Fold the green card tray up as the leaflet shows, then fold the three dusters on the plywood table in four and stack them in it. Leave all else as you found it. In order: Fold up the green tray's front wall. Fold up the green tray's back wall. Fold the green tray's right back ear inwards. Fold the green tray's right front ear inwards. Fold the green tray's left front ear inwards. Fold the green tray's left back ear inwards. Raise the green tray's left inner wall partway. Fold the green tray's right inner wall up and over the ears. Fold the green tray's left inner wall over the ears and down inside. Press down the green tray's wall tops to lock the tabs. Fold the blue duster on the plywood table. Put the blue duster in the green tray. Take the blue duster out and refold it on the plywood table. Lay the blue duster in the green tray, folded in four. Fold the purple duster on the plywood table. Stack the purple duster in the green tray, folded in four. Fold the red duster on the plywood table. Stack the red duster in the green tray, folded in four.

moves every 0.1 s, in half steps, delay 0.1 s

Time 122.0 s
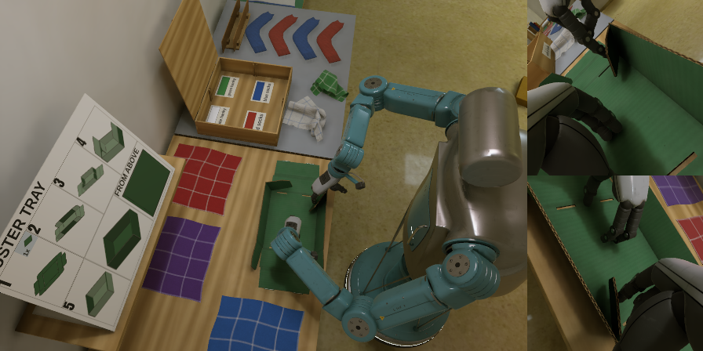C558 R553795411530595507407530479068t515488623i516597625m506544575e590744481 L523808378499600501483501401059t516490625i521417626m504416626e565773306

Ri500499501
Ri500498501 Li500502499
Ri500496501 Lm500499500
Ri500497500 Lt499499499
Ri499498500
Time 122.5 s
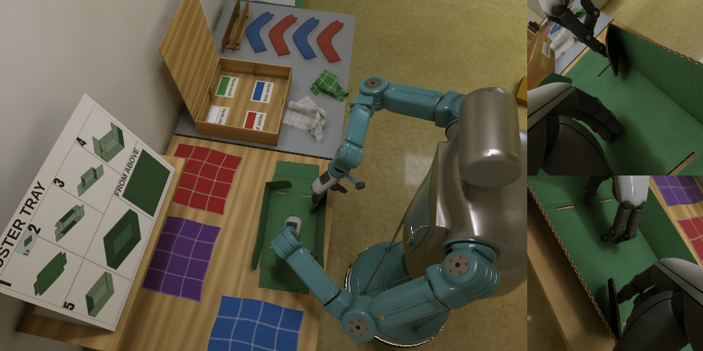C558 R553795411530595507407530479067t515488623i516595626m506544575e590744481 L523808378499600500483500401058t516490625i521418625m504416625e565773306

Lm499500501
Ri500499501 Lt498499500i499500500
R496500501 Lt498498500
R490498510i500499500 Li500499500
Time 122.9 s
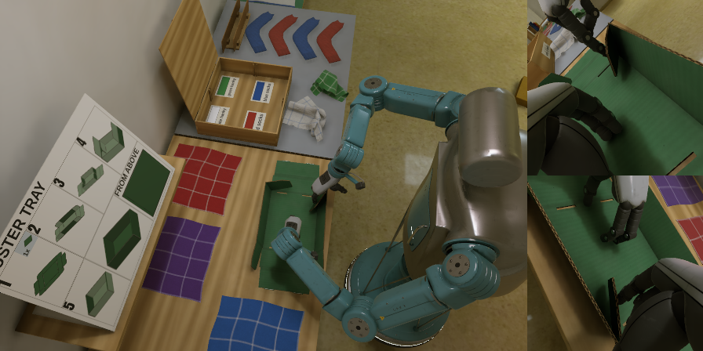C558 R553795411530595507407530479067t515488623i515595626m506544575e590744481 L523808378499600500483500401058t515491624i521418625m504416625e565773306

R482496521i500500499 Lm500501501
R477496534i500502499e510484518
R476496544i500505499 Lt499497500
R486494551i500509499
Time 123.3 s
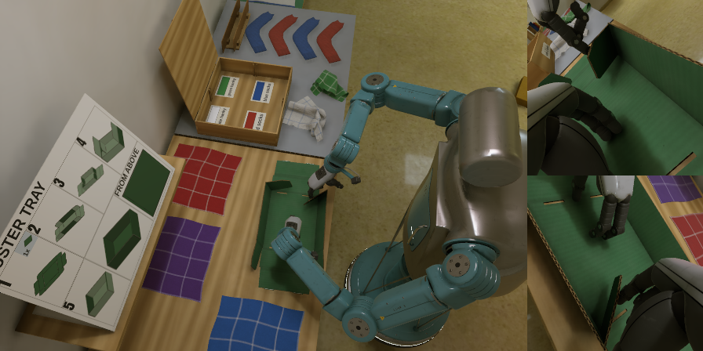C558 R550794416530595507407530479067t515488623i515595626m506544575e591742483 L523808378499600500483500401058t515490624i521418625m504416625e565773306

R494494554i500509498 Lt499497501i500498501
R503492551
R507492541i500503499 Li501498501
R506494523 Lt499497500m500502501
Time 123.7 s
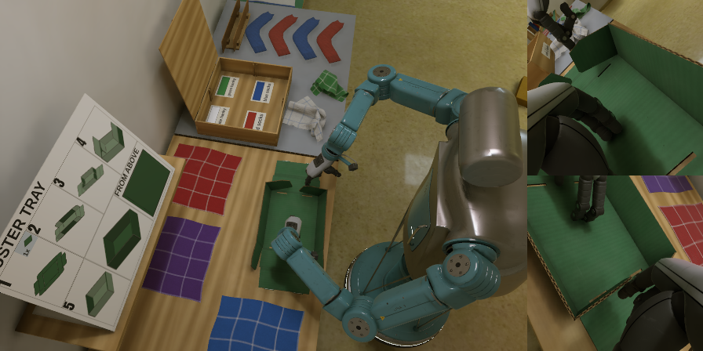C558 R549793426530595507407530479071t515488623i515604624m506544575e597740490 L523808378499600500483500401058t515490625i521418626m504416625e565773306

hold
hold
hold
Li500498499m500503500
hold
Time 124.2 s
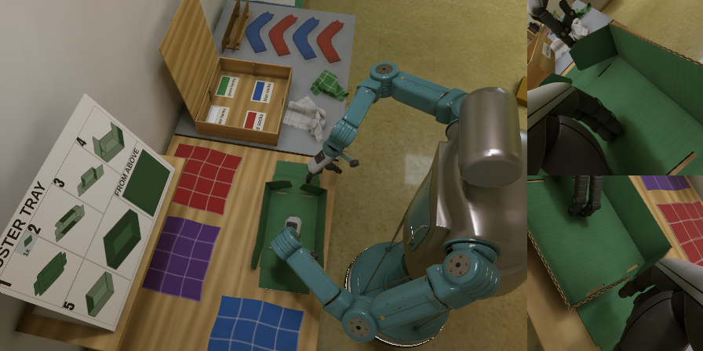C558 R550792429530595507407530479072t515488623i515606624m506544575e599739492 L523808378499600501483500401057t515490625i521418626m504416626e565773306

hold
Lt498497499i500500501
Li500501500
Lt498496499
Lt500498500i500501500
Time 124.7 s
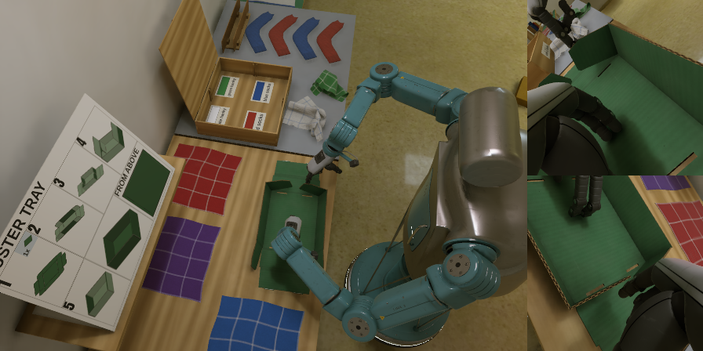C558 R550792429530595507407530479072t515488623i515606624m506544575e599739492 L523808379499600500483500401057t514488624i521416626m504417625e565773306

hold
Li500501500
Lt500499500
Lt501499500
Li500502500
hold
Lt501499501
Lt501500501m500503501
Lt502500501
hold
Li500499500
Lt502501500
hold
Lm500502500
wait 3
Lt503502499
hold
hold
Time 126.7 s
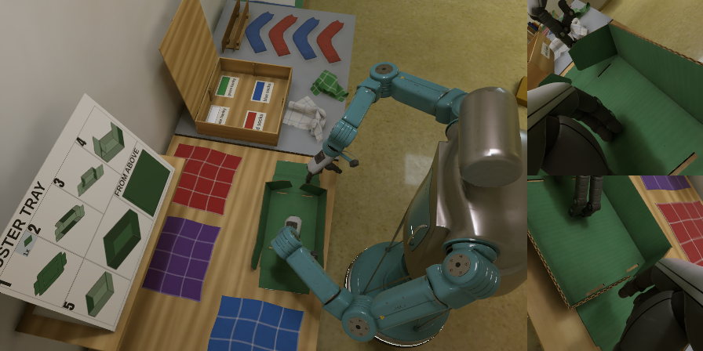C558 R550792429530595507407530479072t515488623i515606624m506544575e599739492 L523808379499600500483500401056t515488624i521417625m504417625e565773307

Lt501501500
hold
Lt500500501
hold
Lt499500501
hold
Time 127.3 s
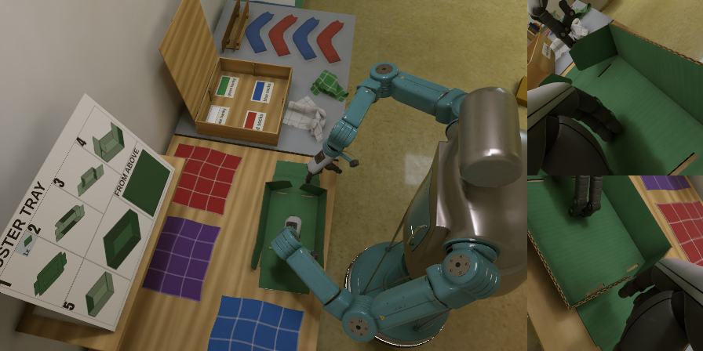C558 R550792429530595507407530479072t515488623i515606624m506544575e599739492 L523808379499600501483500401057t517490624i521417625m504417625e565773306

hold
Lt498501500i500500501m500502501
hold
hold
Li500499500
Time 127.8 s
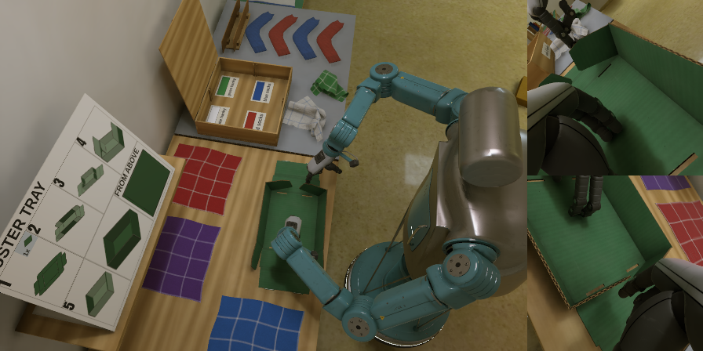C558 R550792429530595507407530479072t515488623i515606624m506544575e599739492 L523808379499600500483500401057t516490625i521417626m504417626e565773306

Lt498500500m500501500
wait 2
Lt498500500
Rt500503501i500497501
R501486507t500510501i500488502 L501508496t497500499
R506460514t500515501i500483499 L500496494
R501456510499492501500t500513499i500486496 L500482494
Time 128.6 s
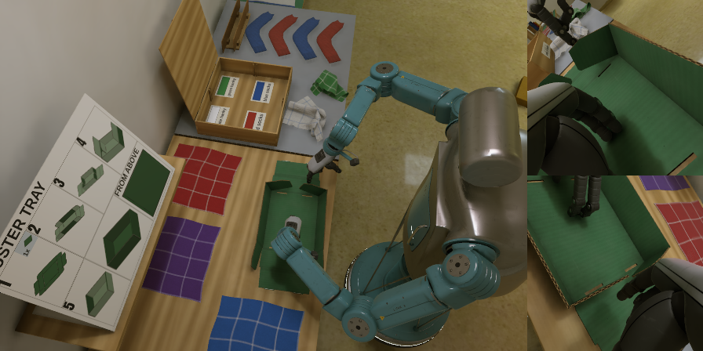C558 R551790430530595507407531479062t516494625i515598625m506544575e599739492 L523808378500600500483500401057t514489624i521417626m504417625e565773306

R493476496497482506500t500510494i500490491 L500468497t501500501
R479492482496474510500i500495492 L500466497t502500501i500501500m500499500
R467498470496472510500t500504494 L499466496500498500500
R459498462496472510500t500503494 L499464493497494500500t501500500
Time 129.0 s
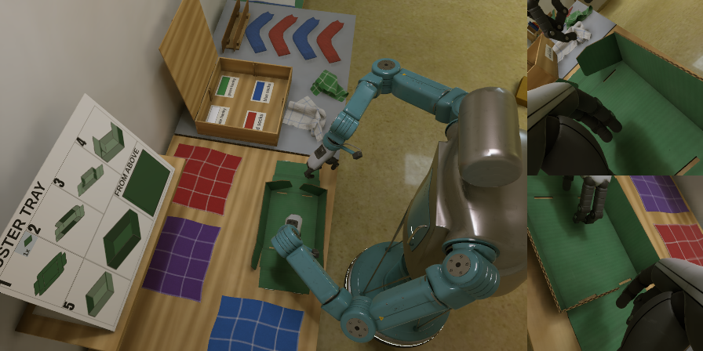C558 R548785428524597508409525466041t516507619i515583616m506544575e599736494 L523802377500600499483499401057t514489625i521417626m504418626e564771306

R455498458496472510500t499504499i500498500m500500499 L500462486496488499500
R456498459496472510500t498501498i500500499e473498473 L503460477496484499500
R460500463494472508500t500500498 L504458467494484500500
R466502466494472508500i500501500 L507458462496484501500
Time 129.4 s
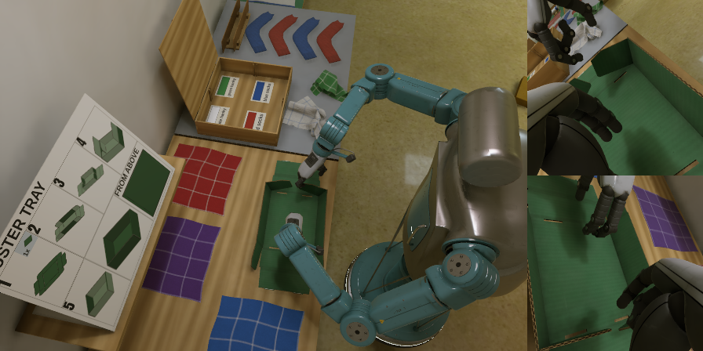C558 R539785421517598510416519450038t515511617i515582615m506544574e594737488 L523795374500600497491497400057t515489625i521417626m504417626e562769303

R469504466492472509500m500500501 L508460458494482500500
R470506465492472509500 L511470458494482500500
R470508465493472507500 L511478460494484500500
R472512466493472507500 L514488463494486497500
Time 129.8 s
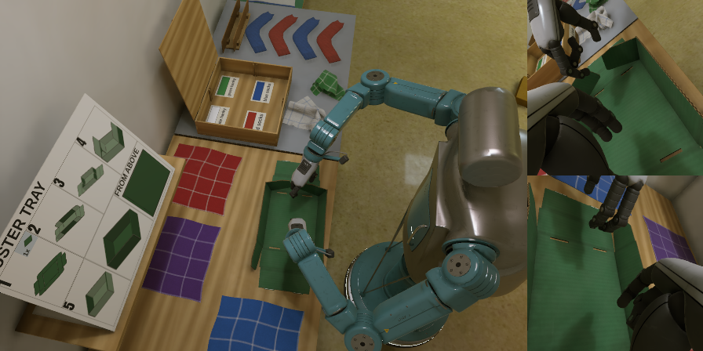C558 R531785412508599507429511430039t515510614i515583615m506544575e590738483 L525786365500600493505493400057t515489625i521417626m504417626e563767296

R474514469493472507500 L515494467494486497500
R482518473493474507500 L520498472492486497500
R486524477494474506500 L524500470492486497500
R487540482494476506500 L527502470492486497500
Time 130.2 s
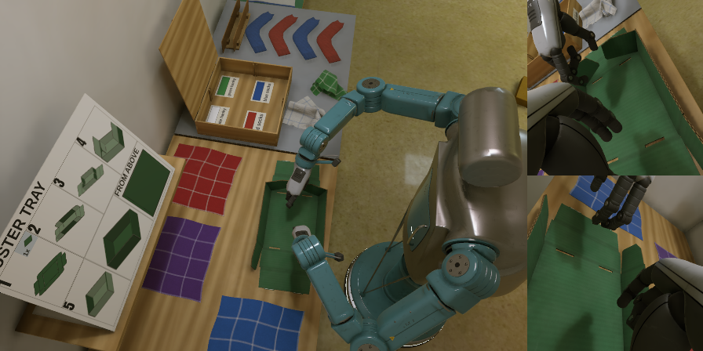C558 R526789406503600504444504417039t515510614i515583615m506544575e587741477 L529784358502599488515487402057t515489625i521417626m504417626e566766290

R490558484494478503500 L528502469492486497500
R494564489496482501500 L531502469490486496500
R497558494497488503500 L535500470492486497500
R499546499 L540502469492488497500
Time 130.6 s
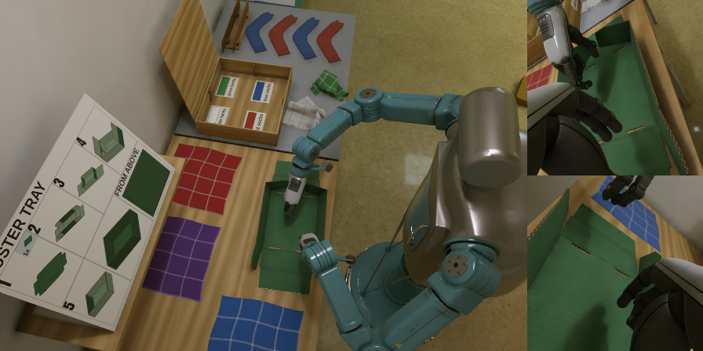C558 R524799403501600501456501410039t515510614i515583615m506544575e586747472 L534785352505598483524482405057t515489625i521417626m504417626e569766284

R500536500500498500500e501510496 L542502469492488497500
R500528500 L544502470490486496500
R500520500 L547502470490486496500
R500516500 L549502470492486497500
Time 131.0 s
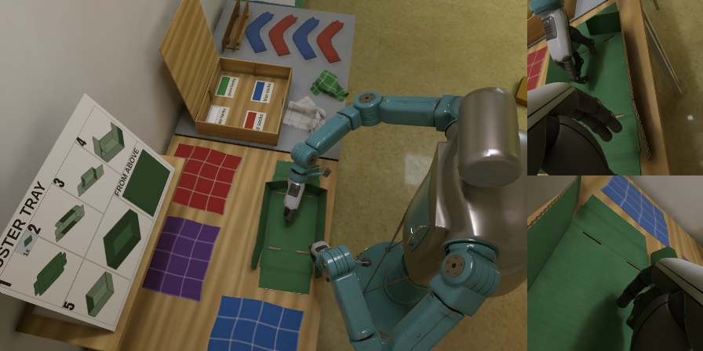C558 R524808403500600500459500409039t515510614i515583615m506544575e586751471 L544785344510597476534474410057t515489625i521417626m504417626e574765278

R500512500 L552504470492486497500e524472456
L538504479494490497500e514466460
R500502500 L518502490497496497500
L504500499
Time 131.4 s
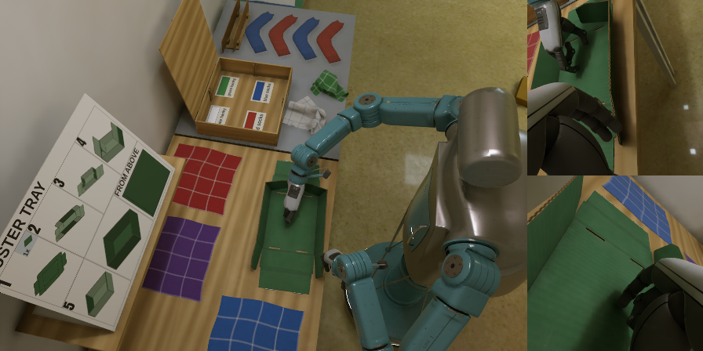C558 R524810403500600500459500409039t515510614i515583615m506544575e587752470 L554785338513595472541470414057t515489625i521417626m504417626e579760269

hold
hold
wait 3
R503500500
hold
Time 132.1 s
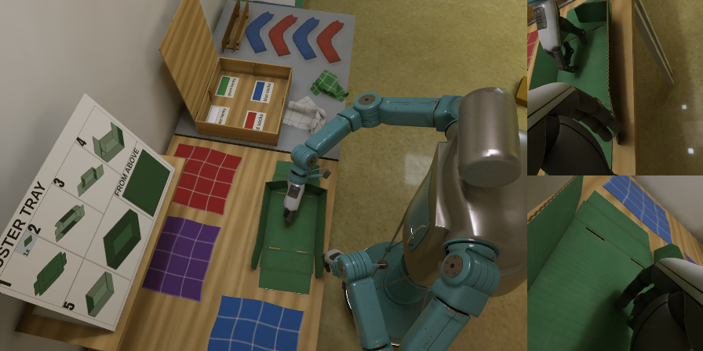C558 R524810403500600500459500409039t515510614i515583615m506544575e587752470 L554785339513595472541469414057t515489625i521417626m504417626e578760269

hold
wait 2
Lt500503500i499496500m500506498
Lt500510501i497488501m500522487
Lt500518500i495483500m501534469
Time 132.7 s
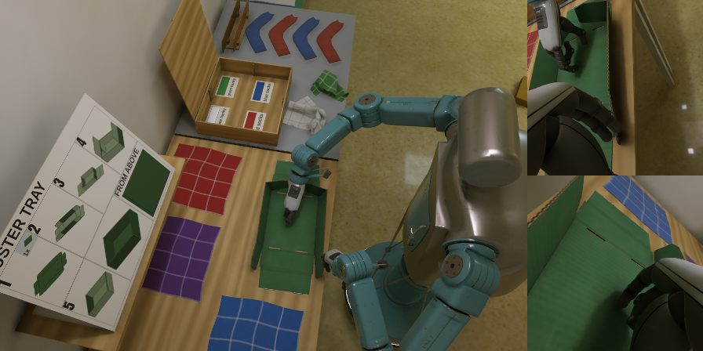C558 R524810403500600500459500409039t515510614i515583615m506544575e587752470 L554785339513595472541469414057t515490625i521417626m504418625e578760269

Lt501518498i496485498m502531457
Lt500513497i497489497m502517467
Lt500506498
Lm500502493
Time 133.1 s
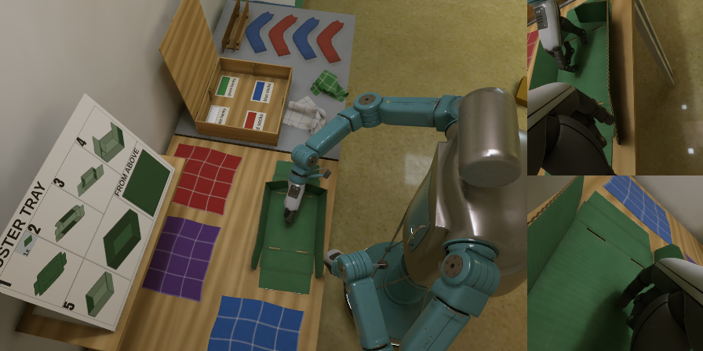C558 R524810403500600500459500409039t515510614i515583615m506544575e587752470 L554785339513595472541469414068t515509624i516398625m506455583e578760269

Lm500500495
L501504501
R500504500 L504516504496500499500
R500508500 L508528506494500497500
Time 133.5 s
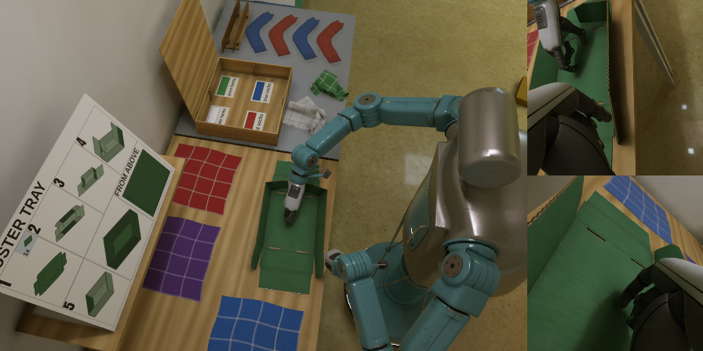C558 R524810403500600500459500409039t515510614i515583615m506544575e587752470 L554786339513595472541469414071t515512623i515394624m506456575e579760269

R500510500 L507534504494500497500
R500510500 L503534503494500497500
R500512500 L499534501
L497536500
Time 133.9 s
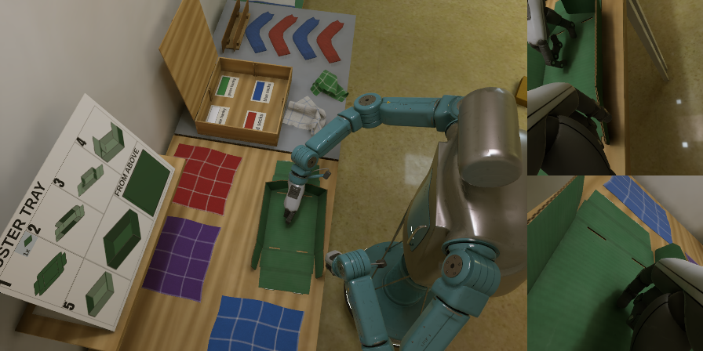C558 R524810403500600500459500409039t516510614i515583615m506544575e587753470 L555792339515594468540465416072t515512623i515394624m506456575e579763271

Rt499500501 L494536497
Ri499501500 L489530494
Rt499501501 L479512493
L467496493
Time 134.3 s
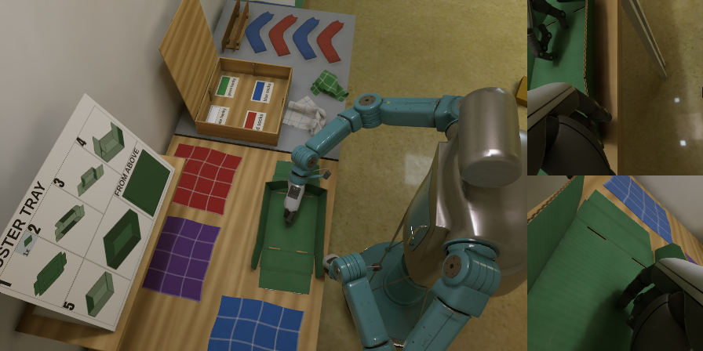C558 R524810403500600500459500409039t515510614i515583615m506544575e587753470 L554799339516593468540464416072t515512623i515394624m506456575e582764270

L462488496
L460486500
L459486507
R500514503 L460486514
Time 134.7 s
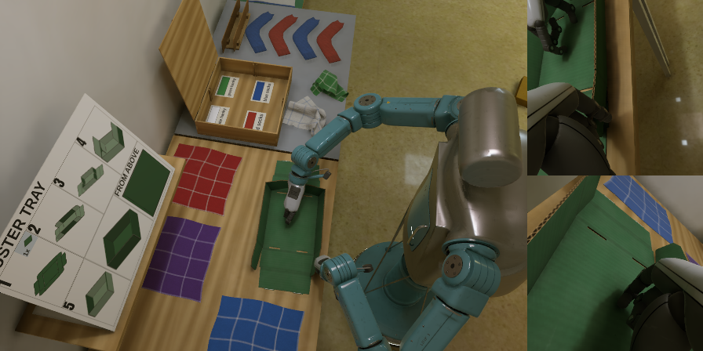C558 R524810403500600500459500409039t515510614i515583615m506544575e587752470 L547797338516593468540464416071t515512623i515394624m506456575e579763272

L463486520
Ri500502501 L466486526
L470488533
L476490535
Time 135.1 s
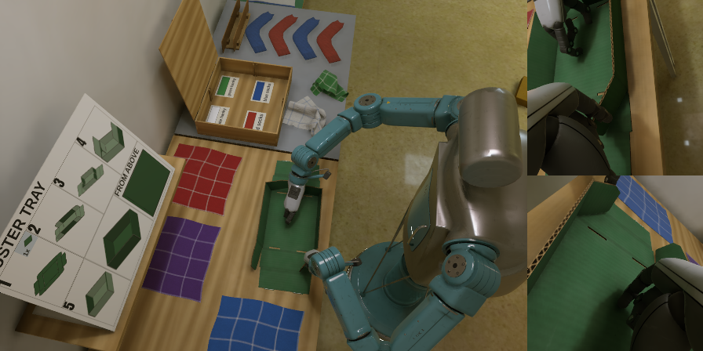C558 R524810403500600500459500409039t515510614i515583615m506544575e587752470 L540794342516593468540464416071t515512623i515395624m506456575e573764278

L482494538
L486496540
L492496542
Rt499502501 L499498544i500498499
